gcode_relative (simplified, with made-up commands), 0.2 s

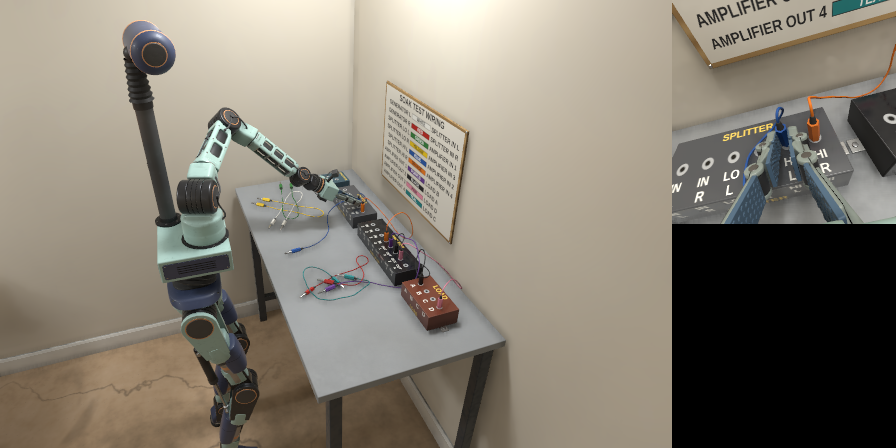R 650 299 90, 83 4 -55, 5 -100 1, 13. Base. Camera 41 -1360 1098, 25 80 -54, 95 -30 0

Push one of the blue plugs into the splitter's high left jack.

G91 G1 X0.5 Y-0.2 Z-7.7 A0.0 B0.0 C0.0 S0.2
